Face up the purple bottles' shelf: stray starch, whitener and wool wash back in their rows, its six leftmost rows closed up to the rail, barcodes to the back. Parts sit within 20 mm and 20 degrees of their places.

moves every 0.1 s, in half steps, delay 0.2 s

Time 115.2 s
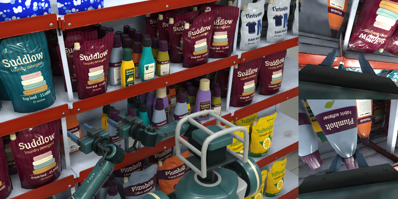C529 R457721621427500569431500427041e545744637 L431709577429500571429501429066e430762502

R422500576e483508486
R428504568500500500500e479510479
R439510556e478512478
R449514547e481510480
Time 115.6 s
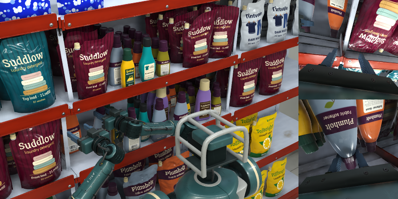C529 R440722637427500569431500427041e542746633 L431709577429500571429501429066e430762502

R463520534
R476524523
R487522511
R495514504
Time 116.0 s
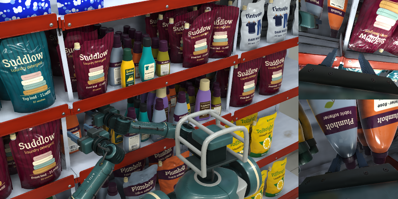C529 R430726646427500569431500427041e538749630 L431709577429500571429501429066e430762502

hold
R500504500500500500523
hold
hold
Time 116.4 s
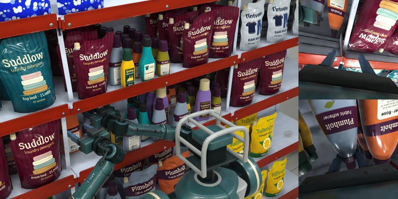C529 R429728647427499569431500427042e538750630 L431709577429500571429501429066e430762502

hold
hold
hold
R513500489
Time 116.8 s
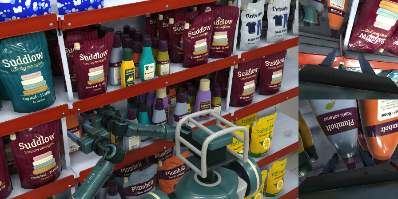C529 R429729647427500569431500427064e538750630 L431709577429500571429501429066e430762502

R528500474
R550498455
R570498436e527492529
R585498421e528488527
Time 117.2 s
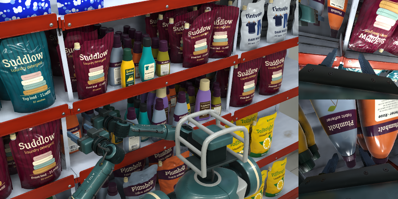C529 R433729644427500569431500427064e540750634 L431709577429500571429501429066e430762502

R590498415e520488518
R591498413e513486509
R591496418e508484502
R588492437500504500500e507480499
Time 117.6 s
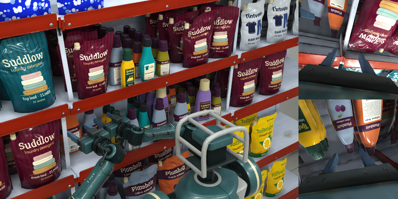C529 R451728627427500568432500427064e545748638 L431709577429500571429500429066e430762502

R586490461500508500500
R587482491498514499500
R587476516498518499500
R579474530500518500500e539464517
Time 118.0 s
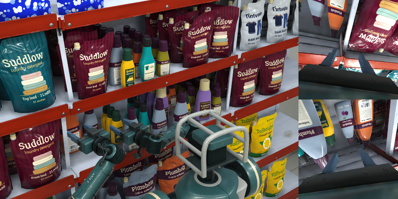C529 R470727615429499571429500429064e548744639 L431709577429500571429501429066e430762502

R567476532500518500500e556438515
R548482524500514500500e552436506
R530488516e536458501
R513496509498504499500e518480501
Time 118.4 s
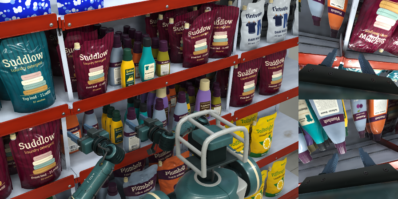C529 R485722621438499579421500438064e558734642 L431709577429500571429500429066e430762502

Re504494500
hold
hold
hold
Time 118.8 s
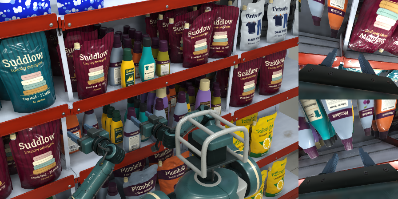C529 R488721623441500580420500441064e560732642 L431709577429500571429501429066e430762502

Le498504512
Le493512533
Le491518550
R500498500 L499500502499500502500e490522551
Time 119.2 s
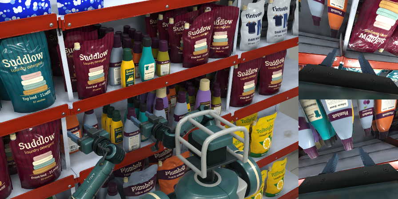C529 R488721623441500580420500441064e560732642 L431709577429500571429501429066e429763505

Le494516540
hold
hold
hold
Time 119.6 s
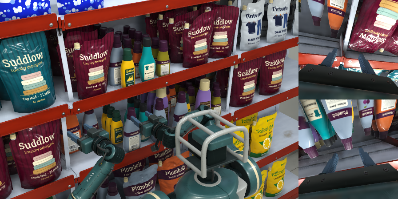C529 R488721623441500580420500441064e560732642 L430709577429500571429500429066e428766513

hold
R490500510e511490501
R480500523502498501500e519484503
R471500541e519496511
R465500551e513508514
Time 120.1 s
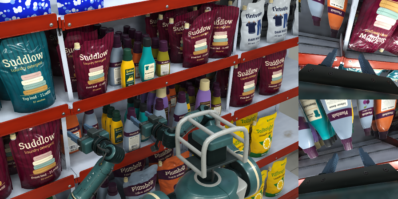C529 R486721624440500580420500440064e562730643 L430709577429500571429500429066e428766513

R467502548
R474500538
R482500524
R490500515
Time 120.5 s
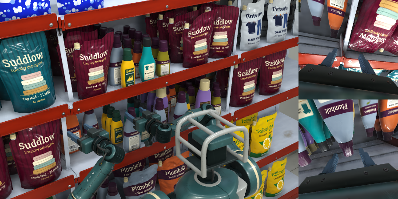C529 R480721634440499580420500440064e563732645 L430709577429500571429500429066e428766513

R494500506
hold
hold
R501500498500500500460
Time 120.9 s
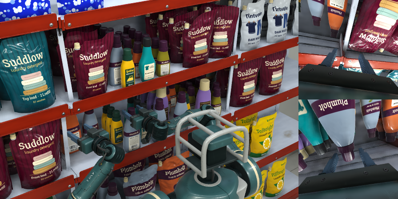C529 R477721637440499580420500440064e563733646 L430709577429500571429500429066e428766513

R501500498500500500460
R500500500500500500460
R500500500500500500460
R500500500500500500460
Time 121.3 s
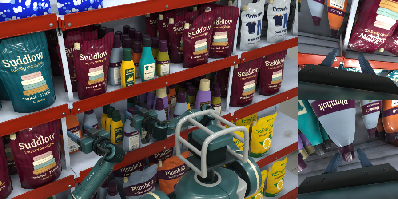C529 R478721637440499580420500440045e563733645 L430709577429500571429500429066e428766513

hold
hold
hold
R501488498498498499500 L509502505498508499500
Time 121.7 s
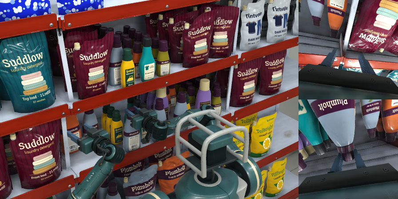C529 R478721637440499580420500440033e563733645 L430709577429500571429500429066e428766513

R502474497498494499500 L522504510498518499500
R506462490502484501500 L539508520500534500500
R509464480502470501500 L554510526500550500503e501538498
R513476468502454501500e556514535 L568514533500562500500e499550513
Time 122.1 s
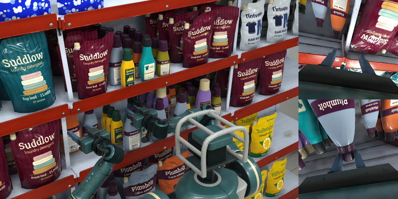C529 R478718636437501578422500437033e565732646 L433710579436501577423500436066e428768512

R516488459502442501500e569532545 L576516535500568500500e501556530
R518496455502436501500e572546547 L579516535500570500500e504558546
R519498453500434500500e572554544 L577516534500570500500
R520498452500434500500e567552535 L577516534500570500500
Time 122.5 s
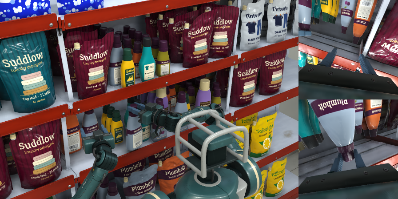C529 R480714629414500551449500414033e578738655 L448713586477501597403500477069e428780518

R523498451502432501500 L580518533500570500500
R523498451502432501500 L578516532500570500500
R524498449502432501500 L577518531500570500500
R523498451500434500500 L574516527500568500500
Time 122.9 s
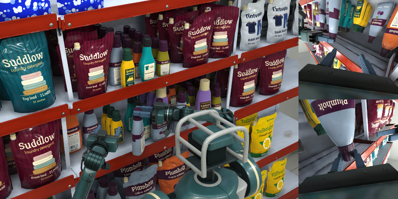C529 R485714619400501505495500400033e592749661 L465717593528501596404500528069e431789533

R521496457499440502500e490558510 L569516524500564500500
R520494463499448502500e461570508 L558514523500554500500
R515498469499456502500e455560503 L545510518500542500500
R510498478499470502500e469534499 L531506510500528500500
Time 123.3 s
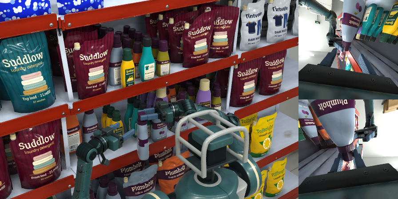C529 R490714609408501460540500408032e591759663 L480720598570500571429500570069e437794549

R506498485499482502500 L519504506500518500500
R504498493500490500500
R502500497500496500500 L502502501
R500498500
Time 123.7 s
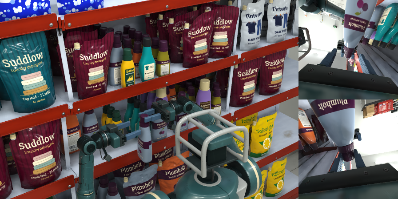C529 R492713605418500443557500418032e586764662 L486721601582500557443500582069e440794554

hold
L502500501
L510500508
L519500515500498500500
